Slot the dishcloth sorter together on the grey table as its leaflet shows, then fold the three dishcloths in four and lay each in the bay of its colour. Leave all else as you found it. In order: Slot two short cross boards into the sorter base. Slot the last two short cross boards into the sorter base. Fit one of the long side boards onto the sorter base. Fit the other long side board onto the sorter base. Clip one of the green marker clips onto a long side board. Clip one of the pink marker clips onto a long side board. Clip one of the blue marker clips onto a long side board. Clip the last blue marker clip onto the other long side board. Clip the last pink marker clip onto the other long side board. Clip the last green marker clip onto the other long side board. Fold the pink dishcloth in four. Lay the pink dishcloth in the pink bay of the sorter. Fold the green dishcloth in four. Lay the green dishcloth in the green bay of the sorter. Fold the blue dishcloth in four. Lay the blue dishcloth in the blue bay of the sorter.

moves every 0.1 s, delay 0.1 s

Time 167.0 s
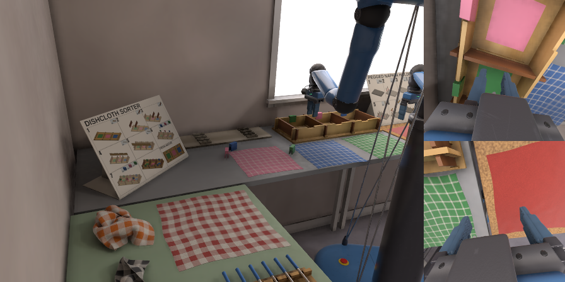C522 R750629650500600500593500538093e750592573 L628631665500600501544500410030e640592588

L461500476499495501500
L461500476499495501500
L461500477500496500500
L461500477500496500500
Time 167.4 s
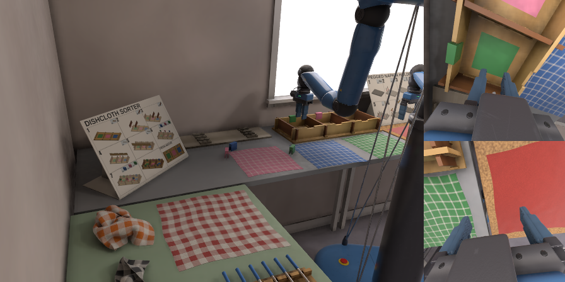C522 R750629650500600500593500538093e750592573 L608631653501600500551500414030e638593582

L461500476500495501500
L461500476500495501500
L461500477499496501500
L461499477499496501500
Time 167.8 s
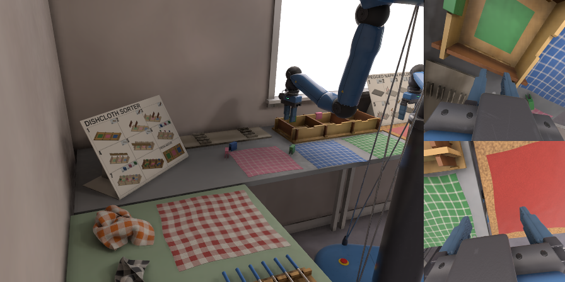C522 R750629650500600500593500538093e750592573 L593631644500600500556500417030e636593579

L461500477500495500500
L461500477500495500500
L461499477500496501500
L461500476499496501500
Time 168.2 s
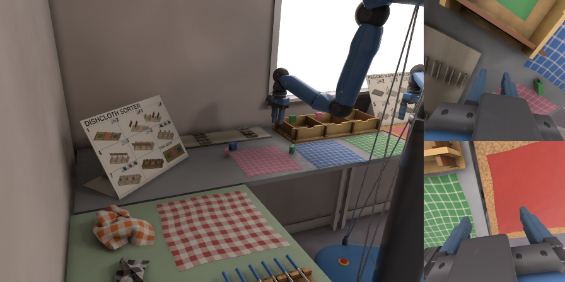C522 R750629650500600500593500538093e750592573 L576631634500600500562500421030e631592580

L461500477499495501500
L460500478500496501503
L460502478500497500500
L460504478500497500504
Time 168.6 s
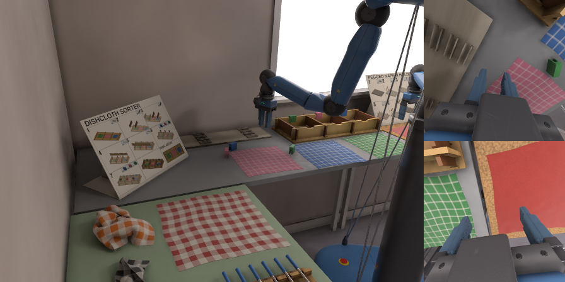C522 R750629650500600500593500538093e750592573 L559632624500600500566500425031e623591581

L460504479
L460504479499498501500
L460504479499498501500
L460504480500498501504
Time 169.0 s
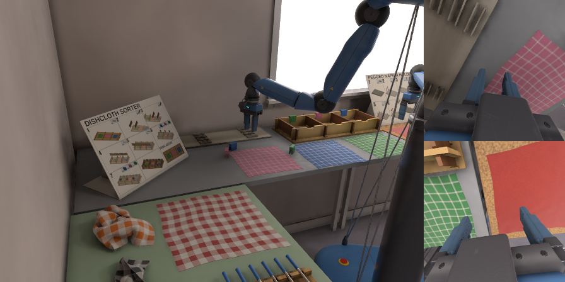C522 R750629650500600500593500538093e750592573 L541634615500600500569500427034e612588582

L461505480500498501500
L464507481500498500500
L475511487500498500500
L486514493
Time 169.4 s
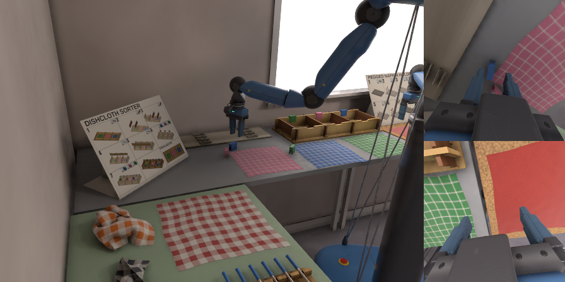C522 R750629650500600500593500538093e750592573 L526637607501600500571500429038e601583582

L494512497
L498508499
L500504500
hold
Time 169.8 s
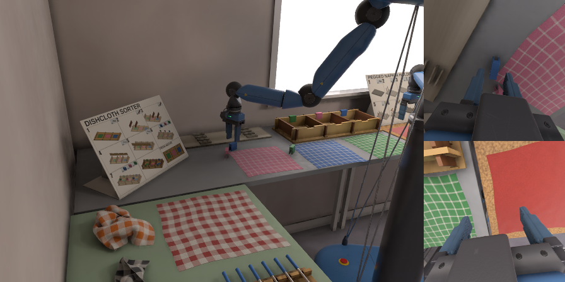C522 R750629650500600500593500538093e750592573 L524641607500600500571500430038e600582582

hold
L500502500
L500504500
L500507500
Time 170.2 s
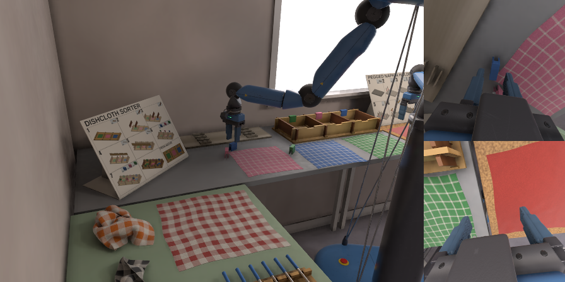C522 R750629650500600500593500538093e750592573 L524642607500600500571500430038e600582582

L501510500
L501513500
L500514500
L500512500
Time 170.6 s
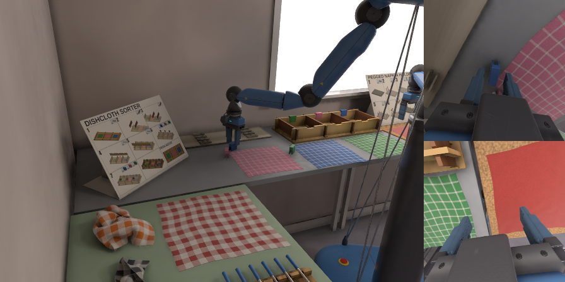C522 R750629650500600500593500538093e750592573 L524648607500600500571500430038e600582582

L500509500
L500506500
L500504500
hold
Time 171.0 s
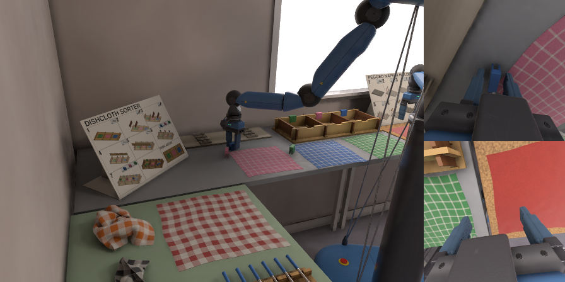C522 R750629650500600500593500538093e750592573 L524651607500600500571500430038e600582582

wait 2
L501500500500500500462
hold
L500499500
hold
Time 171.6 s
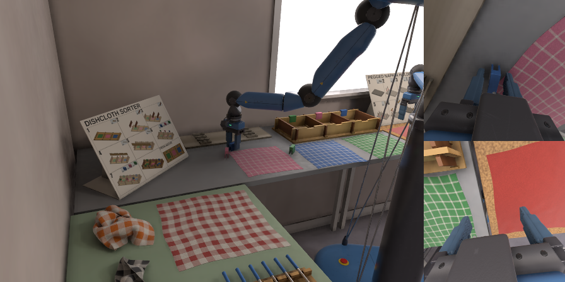C522 R750629650500600500593500538093e750592573 L524651607500600500571500430038e600582582

hold
L500500500
hold
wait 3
L500496500
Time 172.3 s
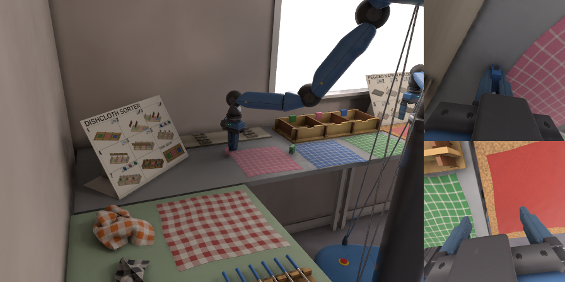C522 R750629650500600500593500538093e750592573 L524651607500600500571500430015e600582582

L500490500
L501480500
L503473501500501500500
L510472506
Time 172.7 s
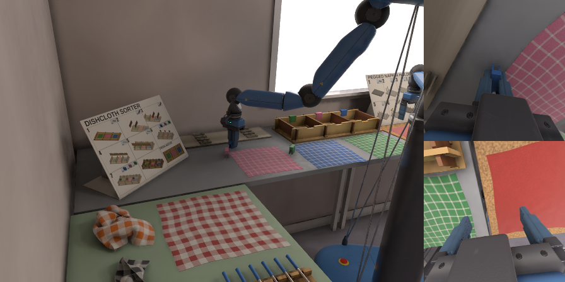C522 R750629650500600500593500538093e750592573 L524645607500600500571500429015e601583582

L519474511500502500500
L526478516500503500500
L532483519500503499500
L534485520500503499500
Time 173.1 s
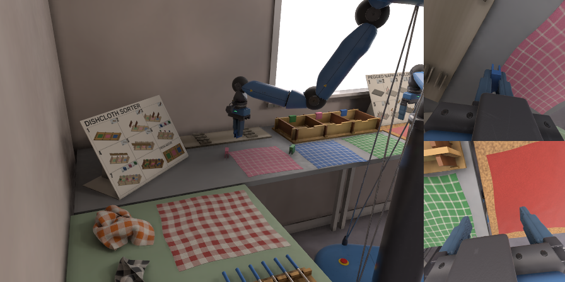C522 R750629650500600500593500538093e750592573 L533634612499600500568501427015e609586583

L535487520500504499500
L536491519500504499500
L537495518500505499500
L538498517500505500500
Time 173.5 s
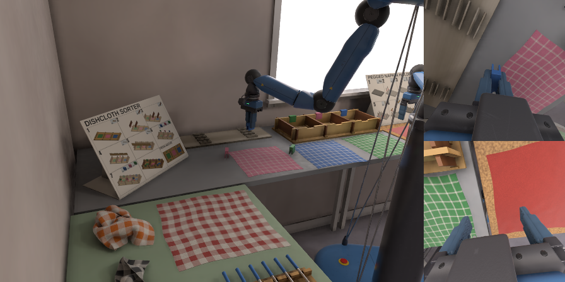C522 R750629650500600500593500538093e750592573 L551629621500600500563500422015e619589583

L539500517500505500500
L539500517500504499500
L539500517500504499500
L538500517501505500500
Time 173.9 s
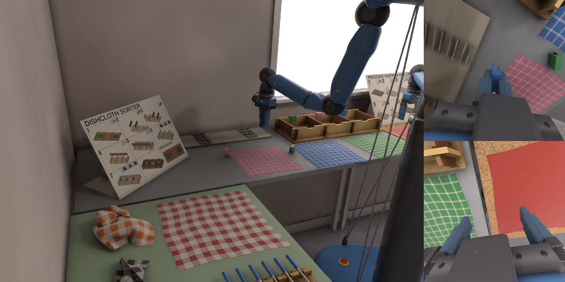C522 R750629650500600500593500538093e750592573 L566629628499600500558500419015e628592580

L538500517501505500500
L539500517500505499500
L539500517500505499500
L538499517500505499500
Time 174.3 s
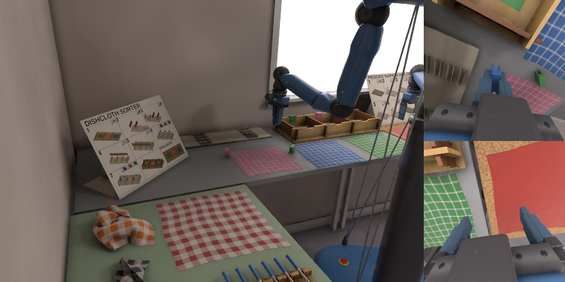C522 R750629650500600500593500538093e750592573 L584629635499600500552500415015e635593578

L539500517500504499500
L539500518501504500500
L538500517501505500500
L538499517500505499500
